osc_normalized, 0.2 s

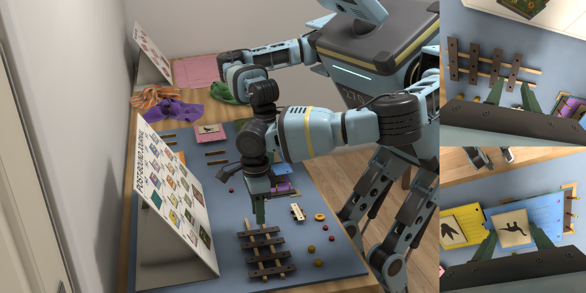R 430 -66 68, 0 1 -100, 30 95 1, 67. L 614 201 77, 0 1 -100, -30 -95 -1, 36. Base. Camera 1072 1084 763, -35 -83 -44, -90 43 -9

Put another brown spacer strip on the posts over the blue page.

[0.048, 0.096, -0.001, 0.000, 0.000, 0.000, -0.06, 0.007, -0.002, -0.075, 0.000, 0.000, 0.000, 0.34, 0.000, 0.000, 0.000]
